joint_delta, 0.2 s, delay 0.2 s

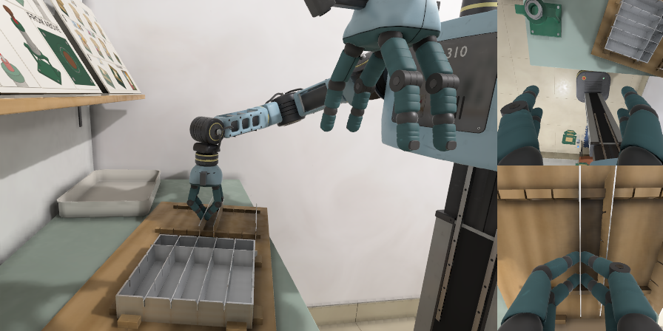R joints 48 59 -63 95 -111 82 49, 471 -321 45, 0 0 -100, -96 29 0, 0, tips 19 -5 131, 19 6 131, -19 6 131, -19 -6 130. L joints 107 54 -81 124 -69 103 -17, 359 168 329, 0 0 -100, 0 -100 0, 112, tips 19 66 131, 19 -66 131, -19 -66 131, -19 66 131. Torso joints 730. Base. Camera 567 438 354, -26 -94 -22, -97 25 5

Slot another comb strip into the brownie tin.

R523516516531521539506500t500521487i500468478m500470479r500529480 L500500500501500500500500 B500500500
